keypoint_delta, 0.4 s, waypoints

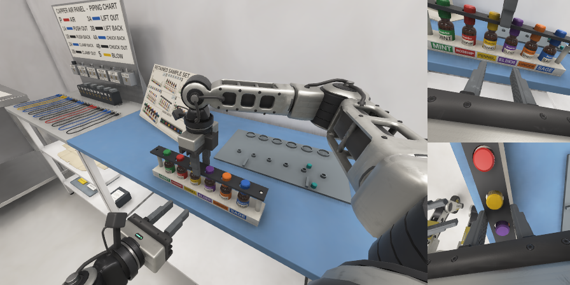R -35 320 368, 0 100 1, 50 -1 86, 39. L -93 376 265, 50 17 85, 86 0 -51, 41. Base. Camera 421, 0 55 84, 100 0 0

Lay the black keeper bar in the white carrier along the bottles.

R500513500505499508495499491 L501500500499500500499500500 B500500500
